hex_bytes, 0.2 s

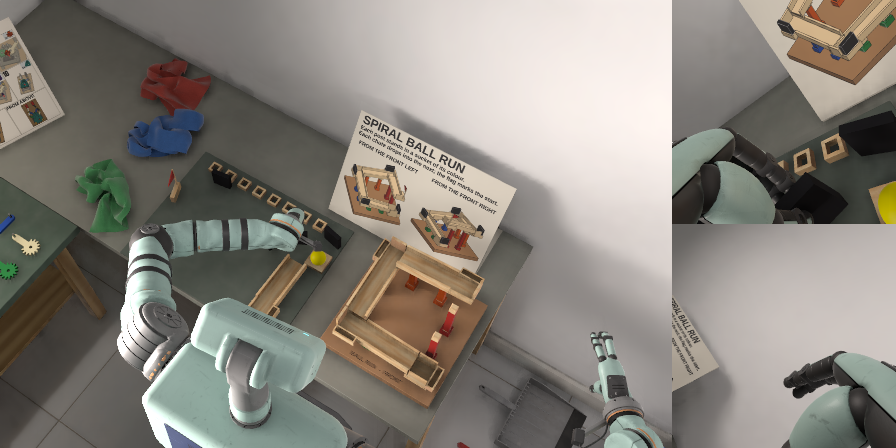R 486 1367 476, 2 82 58, 2 -58 82, 81, tips 13 -10 103, 18 89 104, 3 90 105. L -85 1688 922, 0 100 0, -11 0 -99, 8, tips 13 -26 105, 17 -46 106, 3 -46 106. Base. Camera 2501, 1 87 49, 100 -1 0

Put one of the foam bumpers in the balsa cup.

8008008008008008000008008008008008008008008008008C88B460B808805924FFF8057E97F68048157F580080B7F4800800800
